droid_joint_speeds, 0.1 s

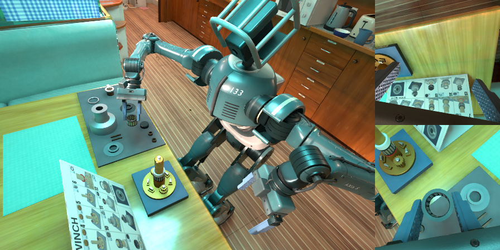R joints 93 71 -87 125 -84 59 -4, 427 -183 197, 31 48 -82, 85 -53 1, 44. L joints 93 100 -66 131 107 -90 4, 317 358 253, 29 -17 -94, 50 86 -1, 110. Torso joints 279. Base. Camera 630 449 772, -45 -57 -68, -83 55 9

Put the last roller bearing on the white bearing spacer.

[0.13, -0.91, 0.14, -0.04, -0.32, 0.12, 0.97, 0.69, 0.00, 0.00, 0.00, 0.00, 0.00, 0.00, 0.00, 0.00, 0.002, 0.000, 0.000, 0.00]
